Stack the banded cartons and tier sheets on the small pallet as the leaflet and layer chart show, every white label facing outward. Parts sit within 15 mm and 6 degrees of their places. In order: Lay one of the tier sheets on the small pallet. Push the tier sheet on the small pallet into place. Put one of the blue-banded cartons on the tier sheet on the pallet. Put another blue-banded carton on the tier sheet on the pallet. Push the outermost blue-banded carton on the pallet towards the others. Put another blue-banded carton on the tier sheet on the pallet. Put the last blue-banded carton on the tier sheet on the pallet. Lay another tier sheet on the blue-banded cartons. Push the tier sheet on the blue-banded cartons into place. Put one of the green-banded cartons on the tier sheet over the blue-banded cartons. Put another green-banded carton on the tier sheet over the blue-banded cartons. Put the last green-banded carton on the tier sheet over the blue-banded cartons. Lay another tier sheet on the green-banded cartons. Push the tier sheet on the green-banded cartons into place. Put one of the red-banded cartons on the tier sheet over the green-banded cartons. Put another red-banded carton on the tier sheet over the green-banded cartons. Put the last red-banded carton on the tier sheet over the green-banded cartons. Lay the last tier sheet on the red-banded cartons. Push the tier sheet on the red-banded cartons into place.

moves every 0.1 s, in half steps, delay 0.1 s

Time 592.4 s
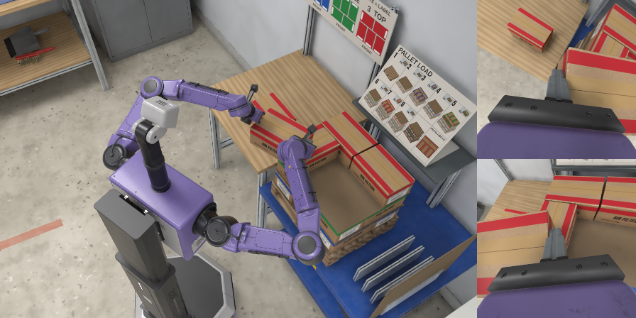C554 R564835508544562566581504442000e548816389 L519836543543579544576495435000e417800547

B500500486
B500500488
B500500490
B500500492
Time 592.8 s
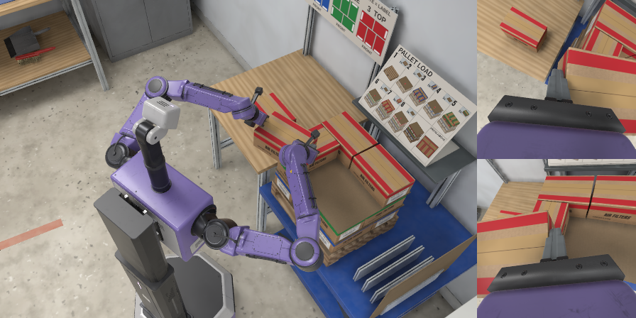C554 R567835502546562564579504439000e547816385 L523836539544579543573495432000e421800547

B500500494
hold
B500500498
B500500497
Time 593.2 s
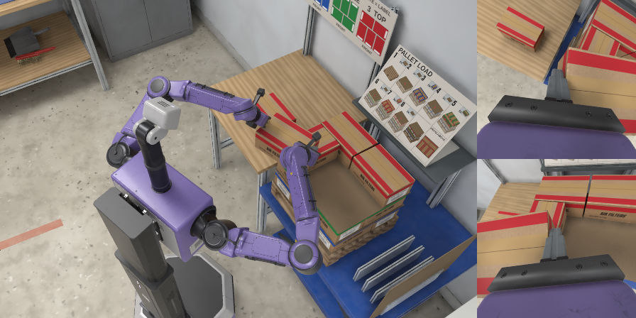C554 R568835501547562563578504438000e546816383 L524836538545579542573495431000e422800547

B500500494
B500500491
B500500488
B500500486
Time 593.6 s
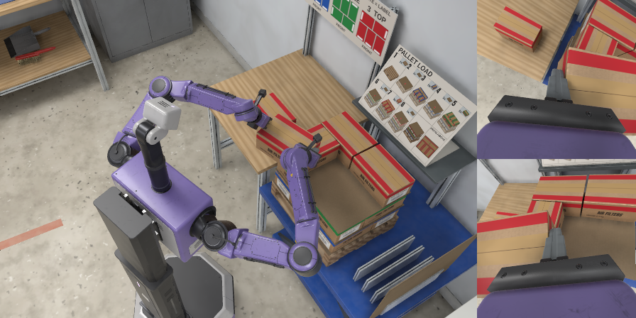C554 R569835497548562562577504436000e545816381 L526836535546579541571495430000e425800547

B500500484
B500500483
B500500483
B500500483
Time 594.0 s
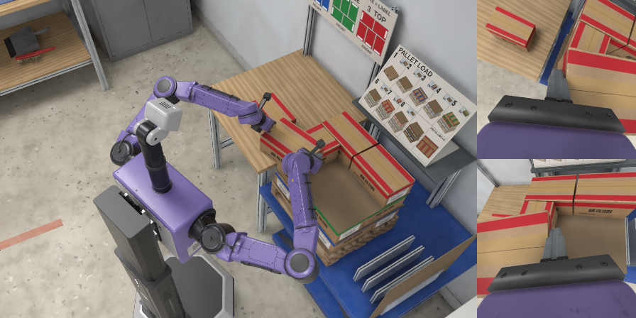C554 R571835491551562560574504433000e543816376 L530836531547579539568495427000e429800547

B500500482
B500500482
B500500484
B500500486
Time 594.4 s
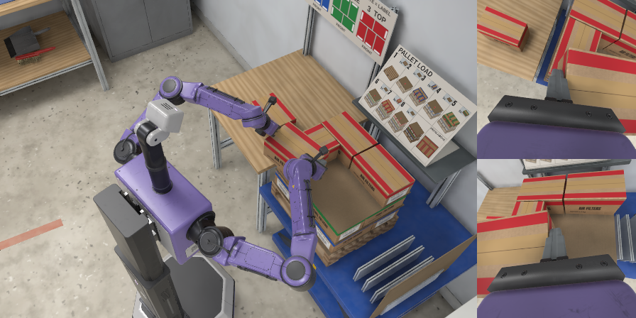C554 R574835483554562557570504429000e539816369 L535836525550579537564495423000e435800546

B500500488
B500500490
B500500493
B500500495
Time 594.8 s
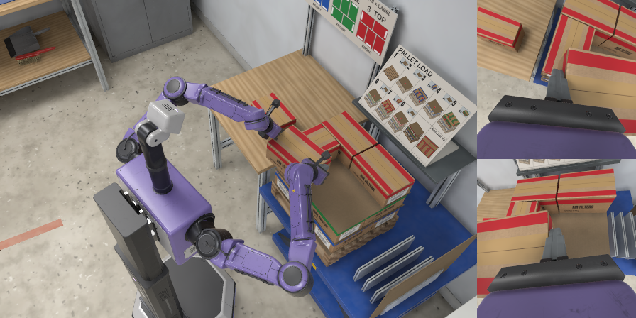C554 R575835479556562556568504427000e537816366 L538836522551579535562495422000e438800546

hold
B500500498
B500500496
B500500493
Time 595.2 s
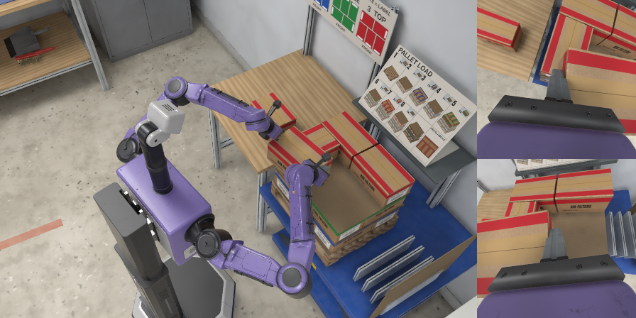C554 R576835477556562555568504427000e536816365 L538836521551579535561495421000e439800546

B500500490
B500500488
B500500486
B500500484
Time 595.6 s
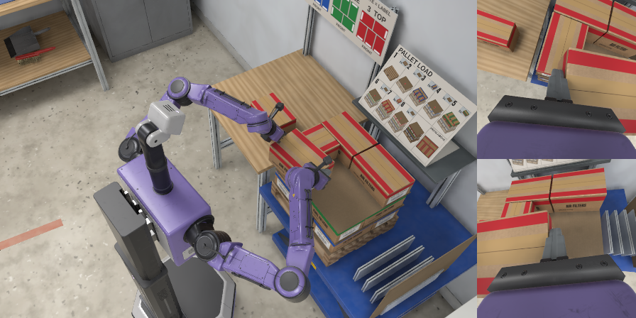C554 R577835472558562553565504424000e534816361 L541836517552579533559495419000e443800545

B500500483
B500500483
B500500483
B499500482
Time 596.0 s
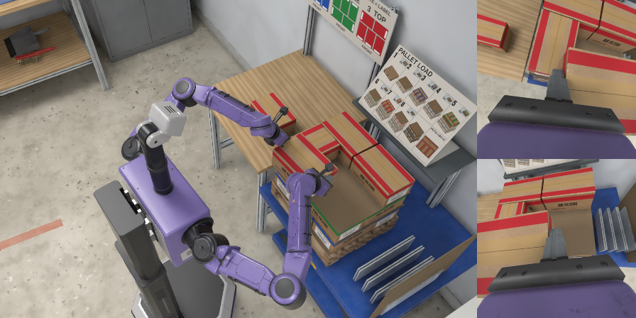C554 R578835466560562551562504422000e531816357 L544836512553579531555495417000e447800544

B499500483
B500500484
B501500486
B500500488
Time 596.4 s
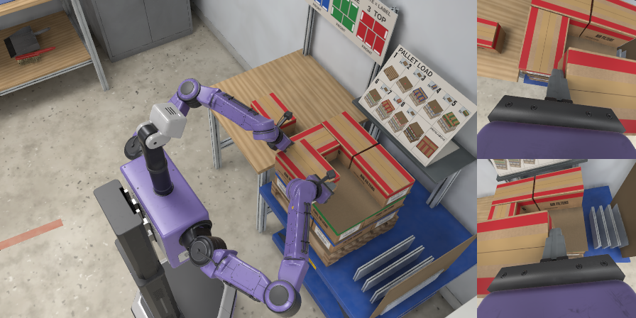C554 R579835458563561548558504419000e527816352 L547836506555579528551495414000e452800543

B500500491
B500500493
hold
B500500498
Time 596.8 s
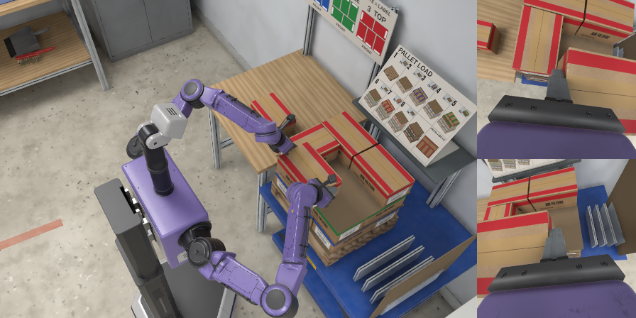C554 R580835454564561546556504417000e524816349 L549836502555579527549495413000e455800542

B500500498
B500500495
B500500492
B500500490
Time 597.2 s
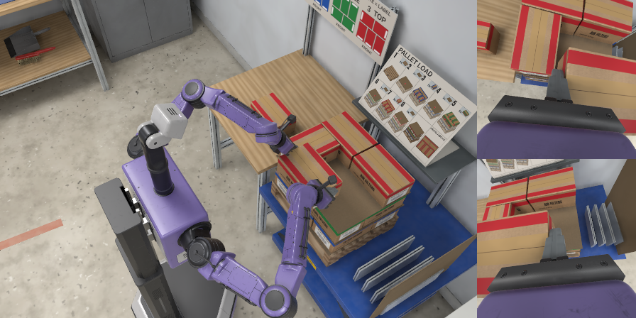C554 R580835452564562546555504417000e523816347 L550836501556579526548495412000e456800542

B500500488
B500500486
B500500483
B500500482
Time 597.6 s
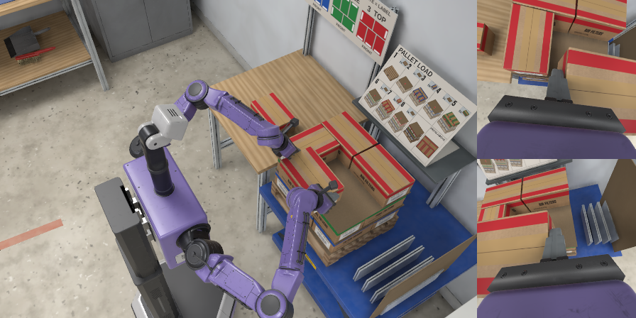C554 R580835447566562543552504415000e520816345 L552836497557579524545495411000e459800541

B500500482
B500500483
B500500483
B500500483
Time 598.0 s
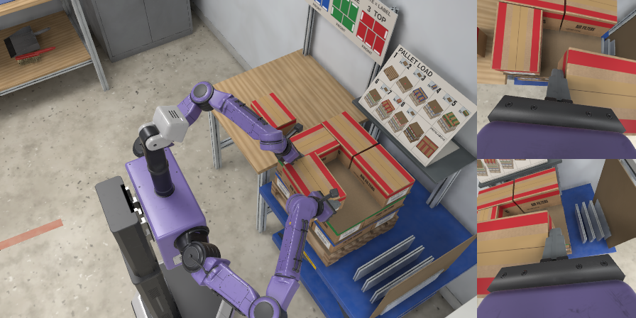C554 R581835438568562540548504412000e514816339 L555836489558579521540495408000e465800538

B500500485
B500500487
B500500489
B500500491
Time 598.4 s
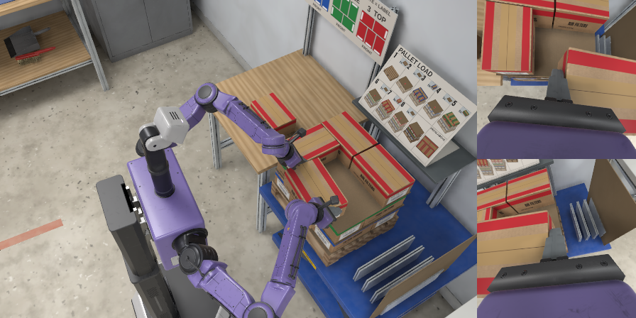C554 R580835432570562537544504410000e511816335 L557836484559579519536495407000e469800536

B500500494
hold
B500500497
B500500496
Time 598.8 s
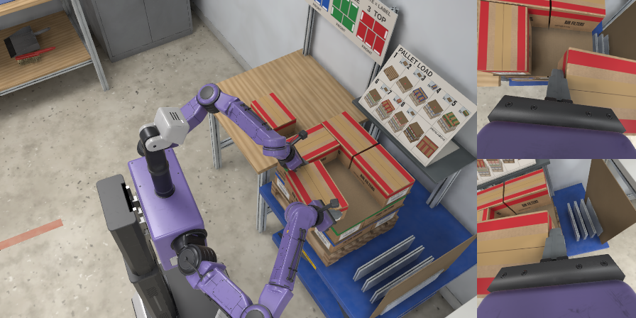C554 R580835430570562536543504410000e509816334 L558836482559579518535495406000e470800536

hold
B505500498
B516500499
B530500500
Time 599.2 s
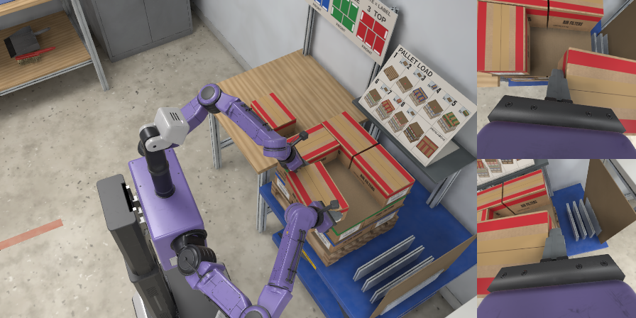C554 R581834429571561536542504409000e511816334 L559835482559579518534495406000e474800536

B543500500
B554500500
B561500500
B565500500
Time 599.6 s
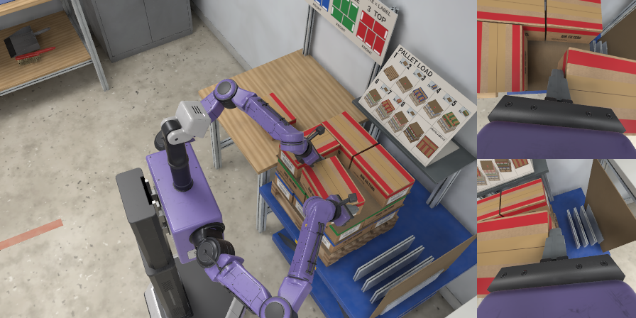C554 R601835437570561536542504409000e529816342 L579836490559579518534495406000e492800544

B567500499
B565500499
B559500499
B550500499
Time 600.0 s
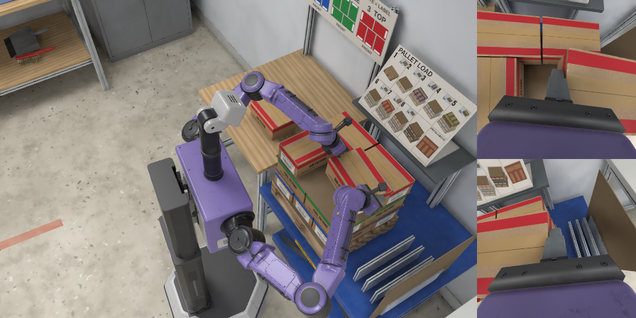C554 R626835447570562535542504409000e553816352 L604836500559579517534495406000e517800554

B540500499
B527500499
hold
hold
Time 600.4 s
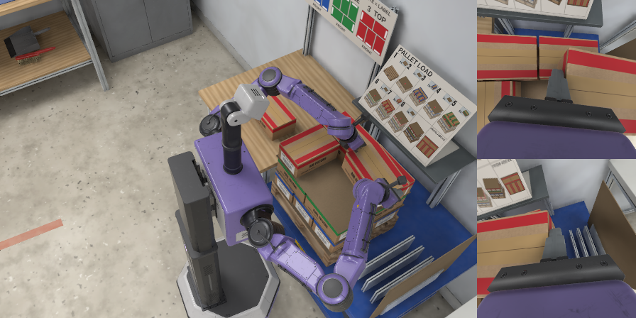C554 R638835451570562535542504409000e564816356 L616836504559579517534495406000e528800558

hold
hold
hold
hold
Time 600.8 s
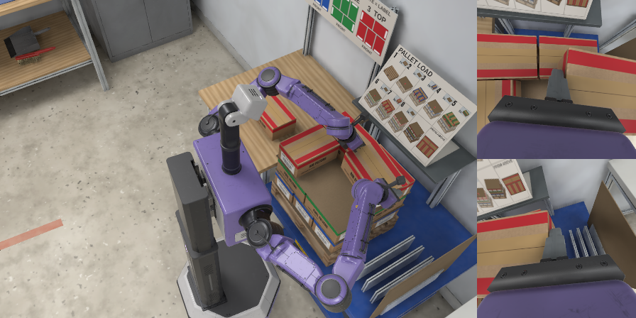C554 R636835451571561535542504409000e564816356 L614836503559579517534495406000e528800558

hold
hold
hold
hold
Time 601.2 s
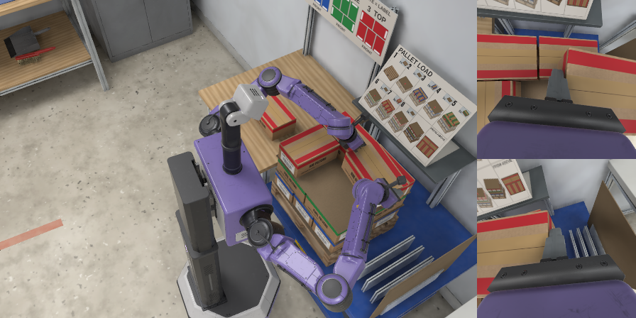C554 R636835451571561535542504409000e564816356 L614836503559579517534495406000e528800558

hold
hold
hold
R487496505502504499500 L501496487499506498500
